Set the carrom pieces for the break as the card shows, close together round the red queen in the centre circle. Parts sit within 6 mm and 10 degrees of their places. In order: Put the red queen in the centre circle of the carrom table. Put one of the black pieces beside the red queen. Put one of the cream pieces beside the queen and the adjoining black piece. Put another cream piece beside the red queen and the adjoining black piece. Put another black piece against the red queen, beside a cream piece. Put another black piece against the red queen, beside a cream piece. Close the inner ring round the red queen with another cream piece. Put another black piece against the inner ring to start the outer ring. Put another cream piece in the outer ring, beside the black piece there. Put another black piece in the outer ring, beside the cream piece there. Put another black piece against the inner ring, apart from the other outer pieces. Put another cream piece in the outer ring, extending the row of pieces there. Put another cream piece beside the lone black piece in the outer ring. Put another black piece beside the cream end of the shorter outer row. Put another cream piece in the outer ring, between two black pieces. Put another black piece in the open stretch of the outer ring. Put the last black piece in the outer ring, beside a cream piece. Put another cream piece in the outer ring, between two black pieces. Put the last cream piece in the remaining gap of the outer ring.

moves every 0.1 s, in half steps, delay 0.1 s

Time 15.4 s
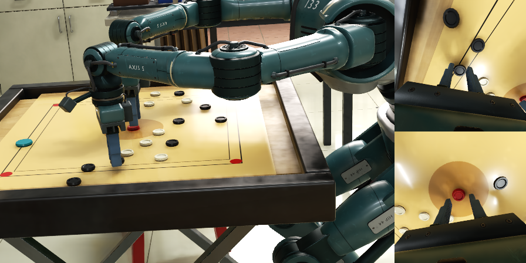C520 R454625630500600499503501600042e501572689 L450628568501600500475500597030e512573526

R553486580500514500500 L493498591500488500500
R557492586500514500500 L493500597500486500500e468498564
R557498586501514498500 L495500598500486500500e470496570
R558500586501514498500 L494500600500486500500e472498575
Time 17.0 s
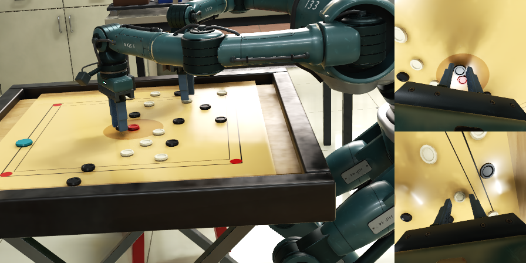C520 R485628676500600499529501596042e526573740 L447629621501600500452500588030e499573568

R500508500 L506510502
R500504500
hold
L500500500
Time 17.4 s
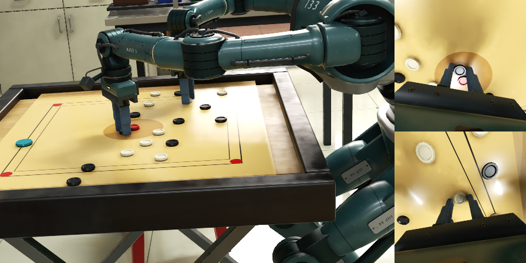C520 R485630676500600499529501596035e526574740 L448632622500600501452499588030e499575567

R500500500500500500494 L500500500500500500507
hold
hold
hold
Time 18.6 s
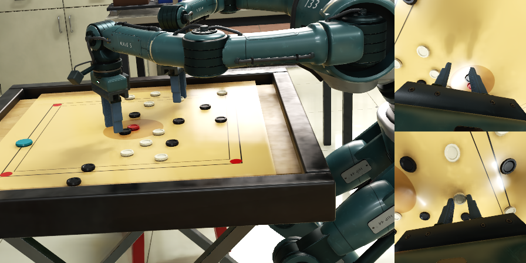C520 R479626664500600499534501594030e518571731 L444625606500600501452499588042e500571558

R459498414499512502500 L475498397e512496448
R459500414499512502500 L476500396e512496453
R459500414500510500500 L474500395e514498458
R460500417500510500500 L476502396e511500465
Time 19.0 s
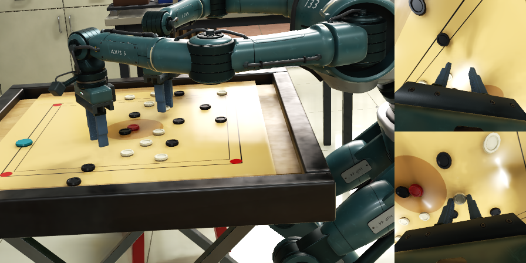C520 R470625645500600499542500591030e508571714 L438624584500600501452499588042e503571546

R460500417499512502500 L476506396e510500472
R460498415499512502500 L476510396
R462502422499510502500 L476518405
R469508436499508502500 L480522421
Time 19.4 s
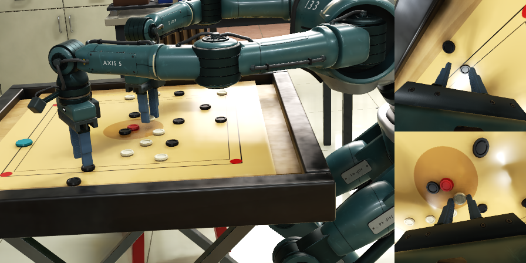C520 R461626625500600499550500586030e501571689 L433627559501600501452499588042e505572539

R481510459 L487518449
R490506483500502500500 L494508478
hold
R499500502499500502500
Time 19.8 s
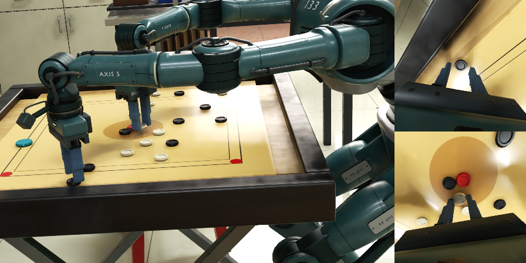C520 R458627620500600499552500585030e501572682 L431629552501600501452499588042e505573540

hold
hold
R495508502
R491516505
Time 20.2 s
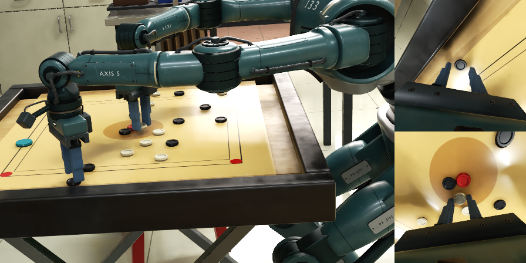C520 R458627620500600499552501585030e501572683 L431629552500600501452500588042e505573540

R493518506
R494510504500500500507
hold
hold
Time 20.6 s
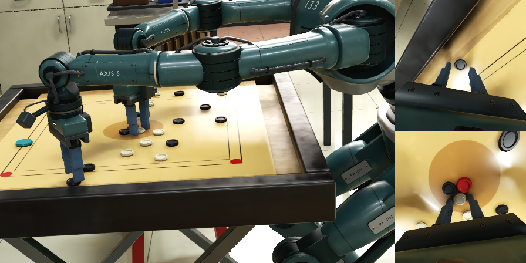C520 R457630621500600499552501585037e501574682 L431629552500600501452500588042e505573540

R500500500
R500498500
R500486500
R505474498500500500505
R523474492
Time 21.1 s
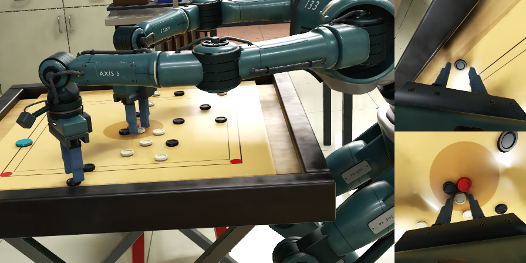C520 R457627621500600499552501585039e501572683 L431629552500600501452500588042e505573540

R541484485
R549500482
R547510483
R528512490
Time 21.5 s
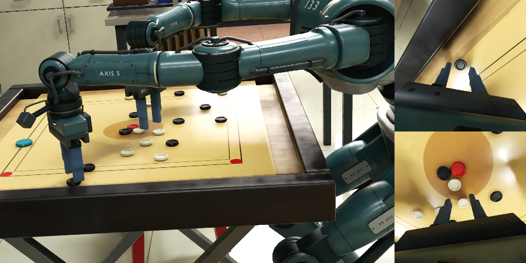C520 R465626618499600499552501585042e501571685 L431629552500600501452500588042e505573540

R510504498
hold
R500500500
R500502500
R499510497
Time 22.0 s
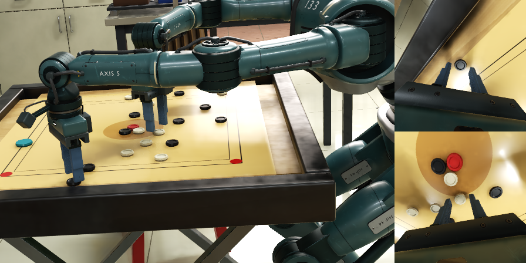C520 R468627617500600499552501585042e501572685 L431629552500600501452500588042e505573540

R498516499500500500493
R500516500
R500510500
hold
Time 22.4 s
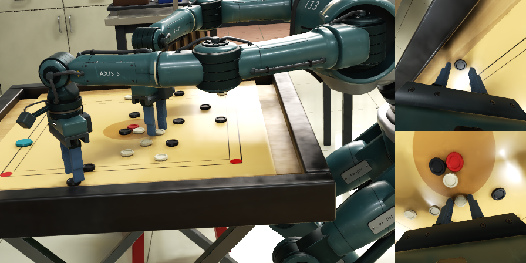C520 R468630617500600499552501585035e501573685 L431629552500600501452500588042e505573540

R500502500
R500500500500500500494
R500500500
R500498500
